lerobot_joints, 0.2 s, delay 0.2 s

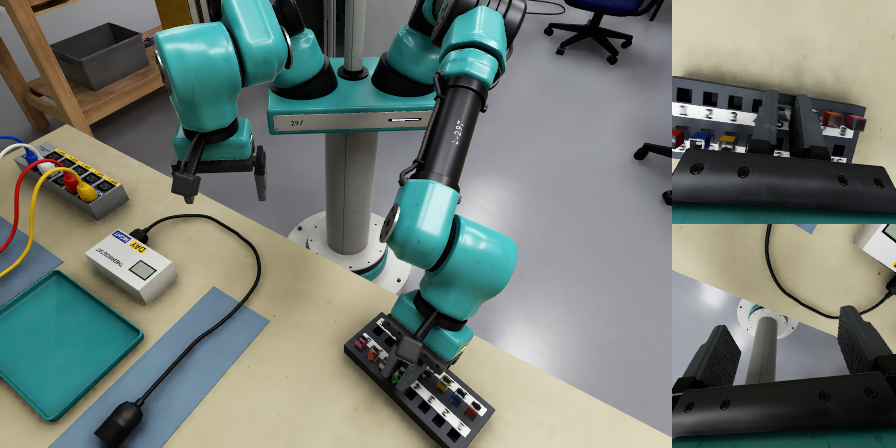R joints -7 33 99 -25 54 23, 636 -256 993, 0 0 -100, 0 -100 0, 94. L joints -16 72 49 0 38 -38, 871 -20 858, 35 -41 -84, -77 -64 -1, 15. Camera 1111 -129 1412, -68 5 -73, 7 100 1
{"right_j1.pos": -7.4, "right_j2.pos": 32.9, "right_j3.pos": 98.7, "right_j4.pos": -24.9, "right_j5.pos": 53.8, "right_j6.pos": 23.2, "right_grip.pos": 100, "left_j1.pos": -15.6, "left_j2.pos": 71.6, "left_j3.pos": 49.1, "left_j4.pos": -0.2, "left_j5.pos": 38.4, "left_j6.pos": -38.3, "left_grip.pos": 16}

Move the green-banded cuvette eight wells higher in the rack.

{"right_j1.pos": -7.4, "right_j2.pos": 32.9, "right_j3.pos": 98.7, "right_j4.pos": -24.9, "right_j5.pos": 53.8, "right_j6.pos": 23.2, "right_grip.pos": 100, "left_j1.pos": -15.6, "left_j2.pos": 71.5, "left_j3.pos": 49.2, "left_j4.pos": -0.2, "left_j5.pos": 38.3, "left_j6.pos": -38.2, "left_grip.pos": 0}
